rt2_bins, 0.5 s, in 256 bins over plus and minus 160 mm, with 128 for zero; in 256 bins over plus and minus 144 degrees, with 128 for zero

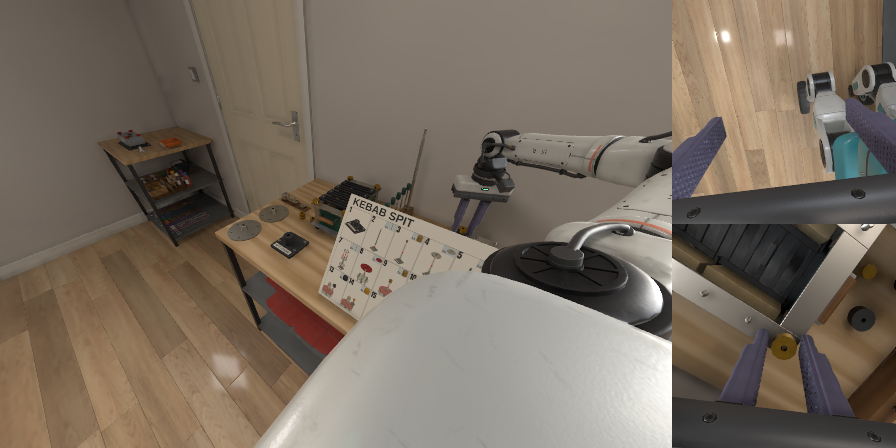R 144 -726 128, 0 0 -100, 91 42 0, 33. L 247 279 365, 0 0 -100, 0 -100 0, 128. Base. Head -52 38. Camera 123 -68 560, 49 -62 -61, -79 -61 0

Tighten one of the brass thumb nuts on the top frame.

0 128 128 128 128 128 124 255 128 128 128 128 128 128 0 128 128 128 128 128
